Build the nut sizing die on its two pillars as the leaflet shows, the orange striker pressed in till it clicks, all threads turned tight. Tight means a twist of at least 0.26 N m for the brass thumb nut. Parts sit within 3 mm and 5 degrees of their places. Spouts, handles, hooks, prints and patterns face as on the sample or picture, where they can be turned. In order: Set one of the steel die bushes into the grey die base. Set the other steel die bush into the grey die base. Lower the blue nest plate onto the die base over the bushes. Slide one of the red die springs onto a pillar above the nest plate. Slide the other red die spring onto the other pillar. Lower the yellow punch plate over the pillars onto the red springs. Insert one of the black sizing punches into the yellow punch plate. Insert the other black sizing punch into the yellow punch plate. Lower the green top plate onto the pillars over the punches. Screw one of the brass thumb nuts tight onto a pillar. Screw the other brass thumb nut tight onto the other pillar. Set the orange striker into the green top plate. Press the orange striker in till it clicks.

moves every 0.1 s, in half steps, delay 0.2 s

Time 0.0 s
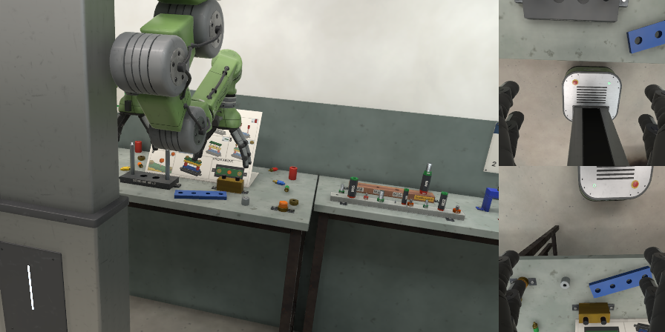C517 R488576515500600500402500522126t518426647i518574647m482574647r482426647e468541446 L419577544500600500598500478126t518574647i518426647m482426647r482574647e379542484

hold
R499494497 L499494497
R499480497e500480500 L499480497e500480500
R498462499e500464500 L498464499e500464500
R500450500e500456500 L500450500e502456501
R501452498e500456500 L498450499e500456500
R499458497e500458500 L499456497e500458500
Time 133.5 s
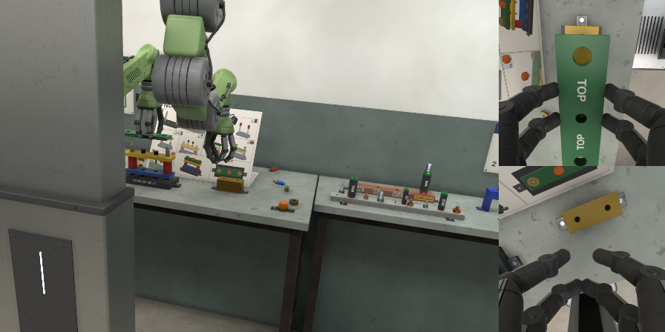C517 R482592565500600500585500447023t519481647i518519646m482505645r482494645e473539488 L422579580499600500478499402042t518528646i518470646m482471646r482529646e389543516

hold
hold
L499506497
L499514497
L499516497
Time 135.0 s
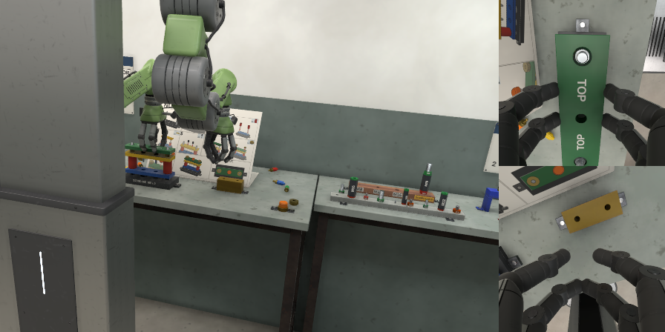C517 R482592565500600500585500447023t519481647i518519646m482505645r482494645e473539488 L424589580500600500477500403042t518528646i518470646m482471646r482529646e389549515

R540506492500556500500t500492500i500508500m500523501r500478501 Lt500501500i500499500m500499500r500501500
R555508491500566500500m500519501 L498498499t500501500i500499500m500499500r500501500
R567512488500576500500 L498484499t500502500i500498500m500498500r500502500
R577514487500580500500m500503500r500497500 L497470501t500502500i500498500m500498500r500502500
R583514485500584500500 L482464513t500505500i500496500m500496500r500505500
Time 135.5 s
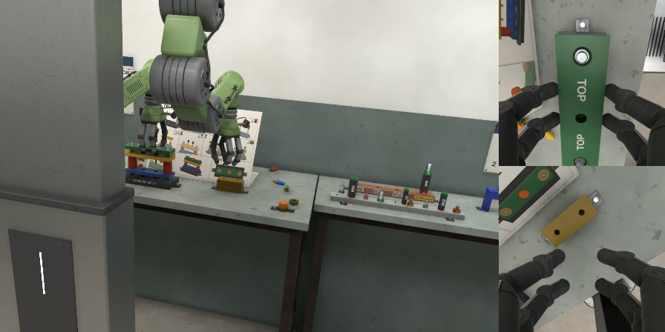C517 R490593563500600500560500420035t519474647i518525646m482525646r482475646e475540488 L424589580500600500477500403046t518530646i518468646m482469646r482530646e389549515

R584516486500588500500m500499500 L463466528
R584516486501592498500 L441464548t500504500m500497500
R583514488501592498500 L425462564
R582516487498588499500 L417470571
R582516487498586499500 L419480568
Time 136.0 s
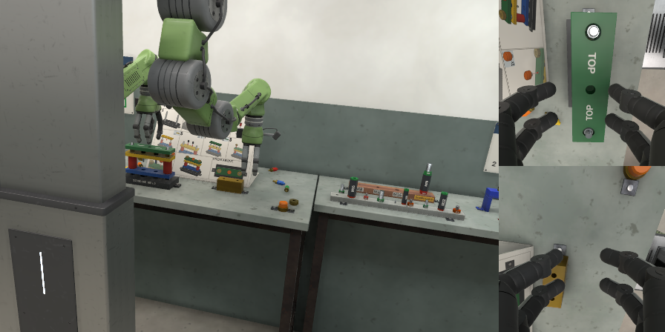C517 R511597560499600500486500401038t519473647i518527646m482527646r482472646e481544490 L417581586500600500477500403055t518535646i518465646m482465646r482535646e388544519

R582518487501580498500 L436490552
R582520487501574498500 L456496536
R576524484501566498500 L475498516
R568526486501554498500
R553528490501536498500
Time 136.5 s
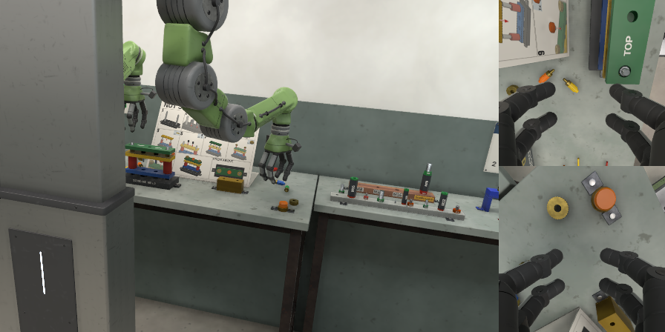C517 R533603557499600500422499437038t519473647i518527646m482527646r482472646e489546494 L400577602500600499477500403056t518536646i518464646m482464646r482535646e383539530

R536526492498518499500
R516516495 Le500466496
R503504499501500498500 Le500466496
R498498499
hold
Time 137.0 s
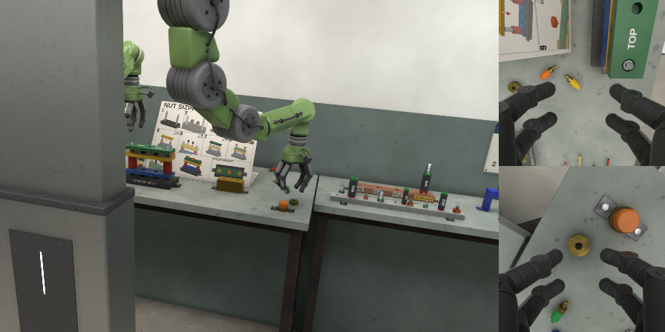C517 R545609555499600499408499462038t519473647i518527646m482527646r482472646e496546497 L399577602500600500477500403056t518536646i518464646m482464646r482535646e383539531

hold
hold
hold
hold
R496498498
hold
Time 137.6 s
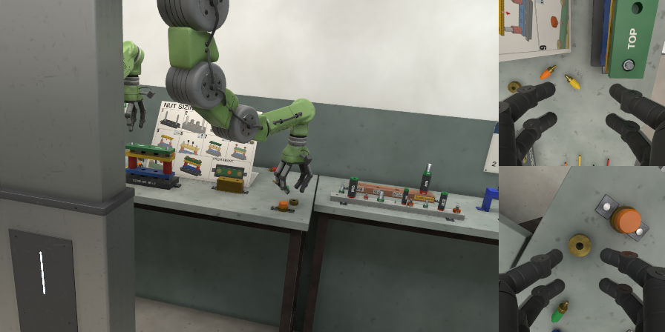C517 R545609555500600500408500461038t519473647i518527646m482527646r482472646e495546496 L399577602500600500477500403056t518536646i518464646m482464646r482535646e383539531

hold
hold
R501512498
R503526499
R502534501
R500532500
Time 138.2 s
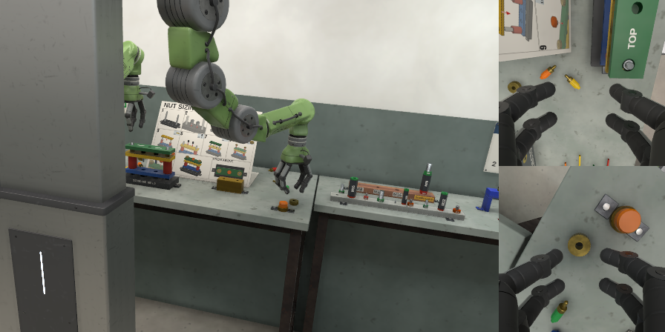C517 R545610555500600500408500461038t519473647i518527646m482527646r482472646e495546496 L399577602500600500477500403056t518536646i518464646m482464646r482535646e383539531

R498528499
R499520497
R499510497
hold
hold
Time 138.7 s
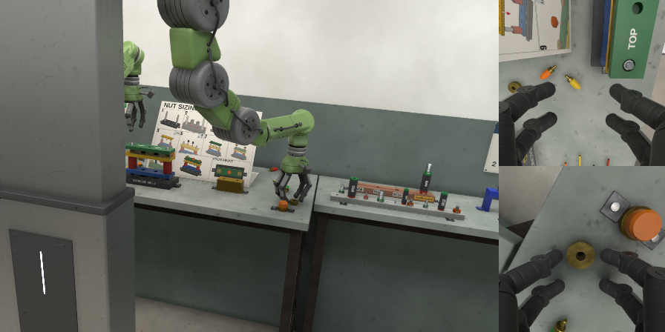C517 R546618555500600500408500461038t519473647i518527646m482527646r482472646e496548497 L399577602500600500477500403056t518536646i518464646m482464646r482535646e383539531

hold
Rt500506500i500495500m500495500r500505500
Rt500511500i500490500m500489500r500511500
Rt500511500i500489500m500489500r500512500
Rt500503499i500496499m500496499r500504499
Rt500507496i500489495m500492496r500508496
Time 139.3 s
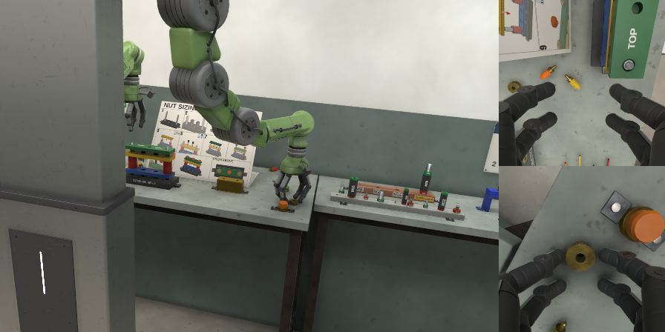C517 R546619555500600500408500461027t519479647i518523647m482521647r482478647e496548497 L399577602500600500477500403056t518536646i518464646m482464646r482535646e383539531

Rt500513494i500480492m500485493r500515493
Rt500516493i500478491m500483492r500517492
Rt500517493i500477491m500486494r500514494
Rt500517494i500477491m500492497r500508497
hold
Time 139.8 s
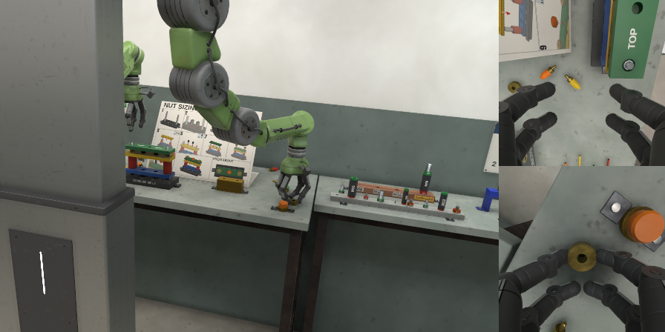C517 R546619555500600500408500461024t519480646i518521646m482506641r482493641e496548497 L399577602500600500477500403056t518536646i518464646m482464646r482535646e383539531

hold
hold
hold
R498496499
R498484499
R492468498
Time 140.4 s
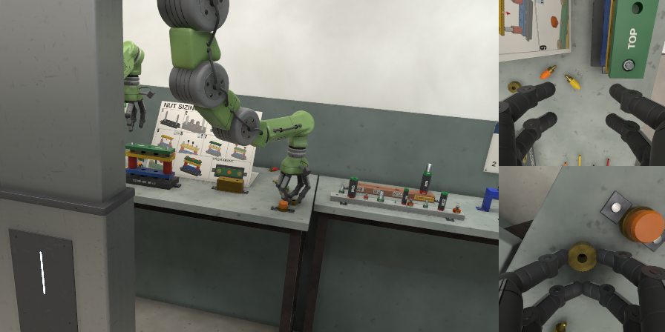C517 R546619555500600500408500461024t519481646i518521646m482506641r482494641e496548497 L399577602500600500477500403056t518536646i518464646m482464646r482535646e383539531

R470450493
R444440486
R419436482
R404440481
R393444480
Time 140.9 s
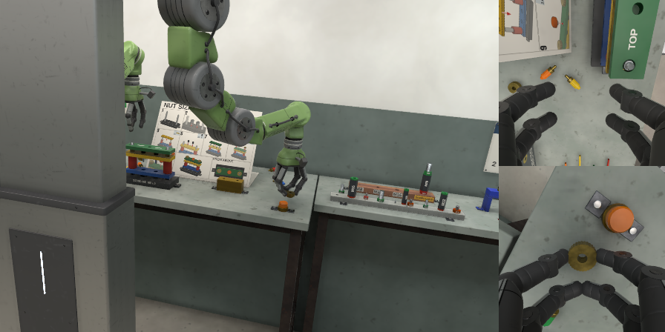C517 R540610554500600500408500461024t519481646i518521646m482506641r482494641e492548493 L399577602500600500477500403056t518536646i518464646m482464646r482535646e383539531

R391448479
R396454479
R402460480
R423470484
R447478490
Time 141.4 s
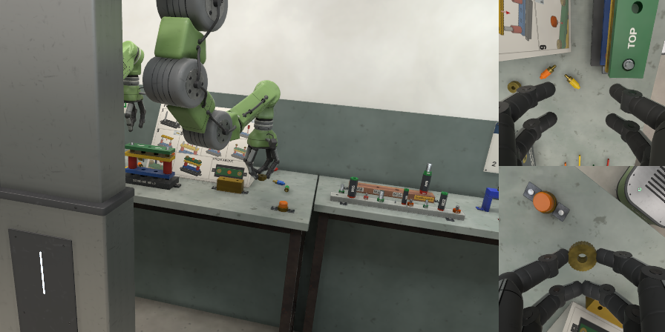C517 R515596549501600501408501461024t519481646i518521646m482506641r482494641e479548482 L399577602500600500477500403056t518536646i518464646m482464646r482535646e383539531

R472488494
hold
hold
hold
hold
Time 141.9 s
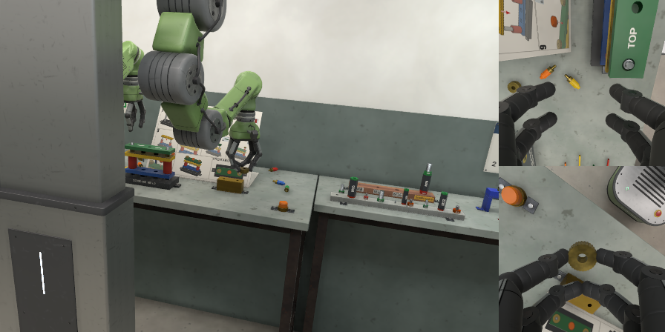C517 R503591547500600500408500461024t519481646i518521646m482506641r482494641e475547477 L399577602500600500477500403056t518536646i518464646m482464646r482535646e383539531

L499498497
B506506500
B517516500
B529528500
B537536500
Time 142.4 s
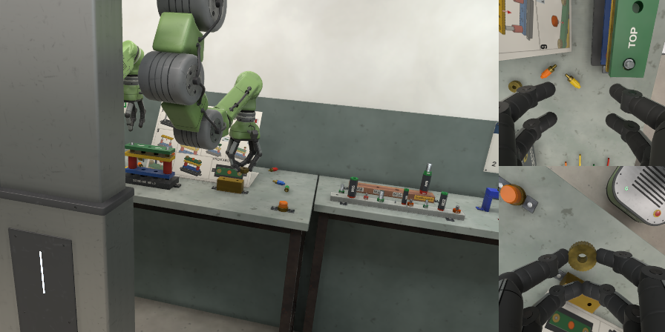C517 R502591548500600500408500461024t519481646i518521646m482506641r482494641e474547478 L398576603500600500477500403056t518536646i518464646m482464646r482535646e383539531

B541540500
B540539500
B534533501
B524524501
B512512500
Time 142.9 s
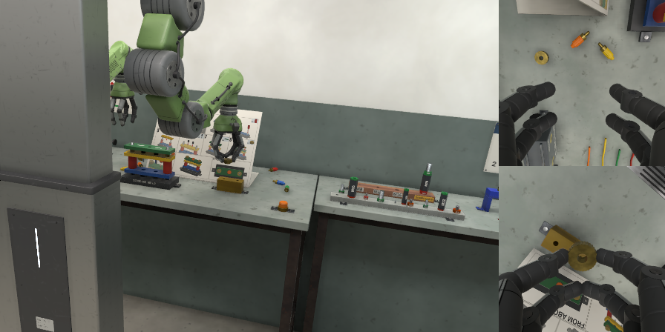C517 R487592573500600499408500461024t519481646i518521646m482506641r482494641e461547500 L383578628500600499477499403056t518536646i518464646m482464646r482535646e369539553

hold
hold
hold
hold
hold
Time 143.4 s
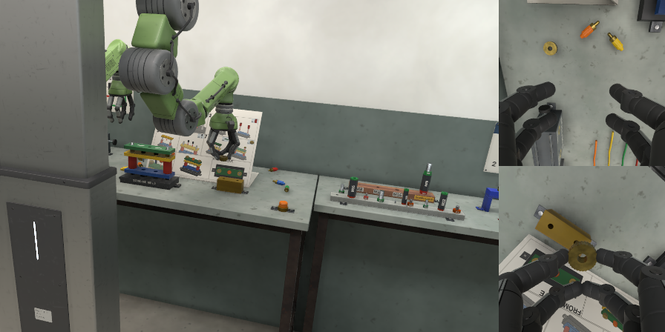C517 R484591576500600500408500461024t519481646i518521646m482506641r482494641e456547507 L381576631500600500477500403056t518536646i518464646m482464646r482535646e365539560

hold
hold
hold
hold
hold
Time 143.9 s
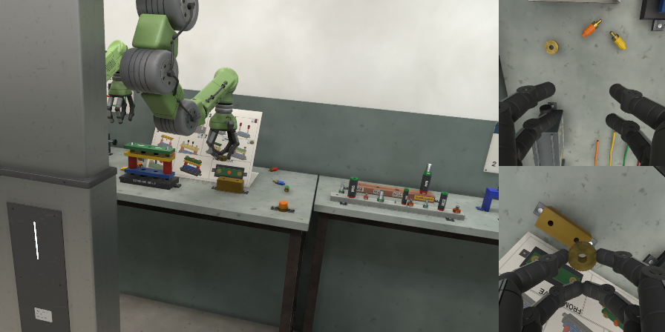C517 R484591578500600500408500461024t519481646i518521646m482506641r482494641e456547508 L380577633500600500477500403056t518536646i518464646m482464646r482535646e365539561

R496496503500482500500
R489494508500464500500
R482492513500452500500
R478488516500444500500
R472486519500438500500
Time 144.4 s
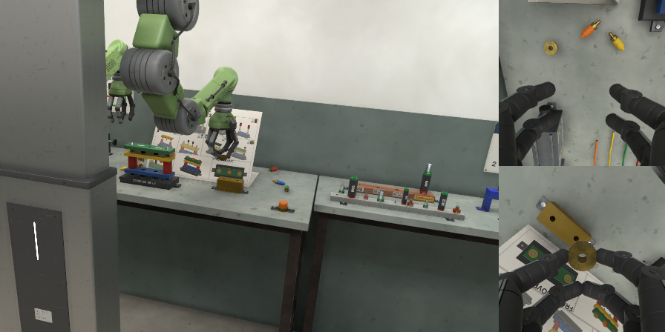C517 R483591578500600500416500446024t519481646i518521646m482506641r482494641e456547508 L380577632500600500477500403056t518536646i518464646m482464646r482535646e365539561

R465482522500432500500
R459478526500426500500
R454478528500424500500
R452478527502420501500
R450476526502416501500
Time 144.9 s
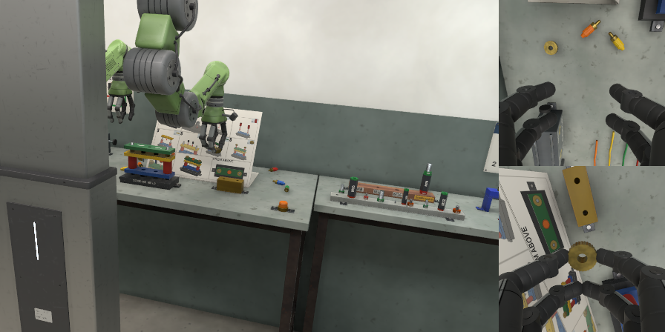C517 R474587585500600499461500408024t519481646i518521646m482506641r482494641e456542512 L380577632500600500477500403056t518536646i518464646m482464646r482535646e365539561

R449476520500414500500
R448478513500412500500
R450480505502410501500
R455482499502410501500
R459484492500412500500
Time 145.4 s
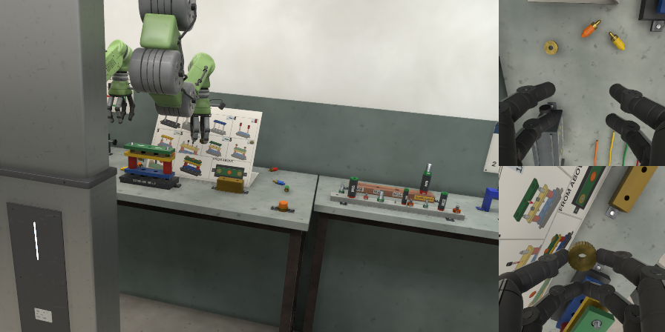C517 R461581590500600500536499407024t519481646i518521646m482506641r482494641e454537516 L380577632500600500477500403056t518536646i518464646m482464646r482535646e365539561

R461488484500414500500
R466492475500416500500e495494479
R469494468500418500500e495504475
R472496458500420500500e497506467
R473498452499424502500e498506461
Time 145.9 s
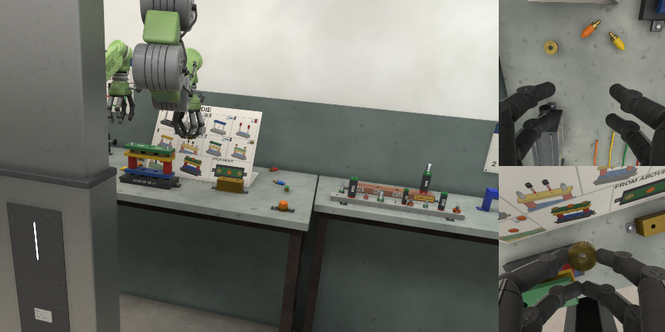C517 R451578587501600500591500459024t519481646i518521646m482506641r482494641e452532512 L380577632500600500477500403056t518536646i518464646m482464646r482535646e365539561

R474500447499428502500e500502457
R474502447500434500500e501500455
R477504454500440500500e503502461
R479506459498448499500e503504470
R484510467497462501500
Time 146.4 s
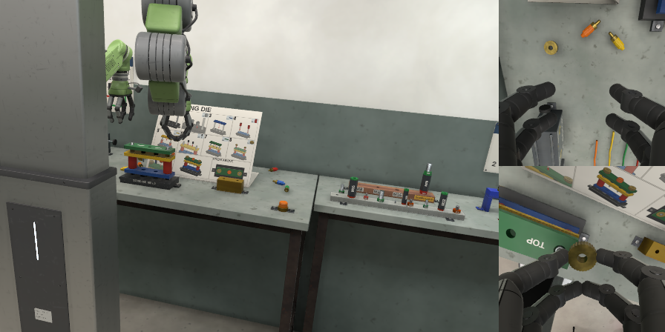C517 R444578575500600501597499523024t519481646i518521646m482506641r482494641e451534501 L380577632500600500477500403056t518536646i518464646m482464646r482535646e365539561

R488512476499476502500
R494508486500488500500
R498502492500496500500
R499498497
hold
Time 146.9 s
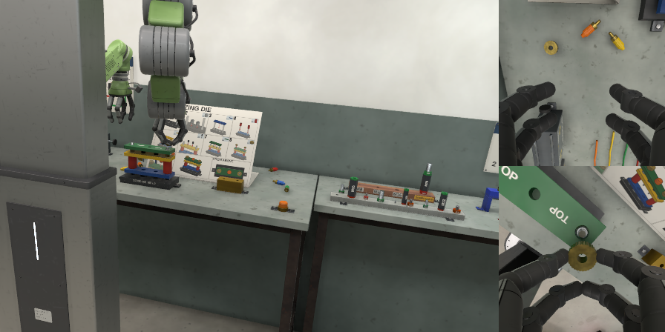C517 R441581569500600500588500547024t519481646i518521646m482506641r482494641e452535494 L380577632500600500477500403056t518536646i518464646m482464646r482535646e365539561

hold
hold
hold
R500498500
hold
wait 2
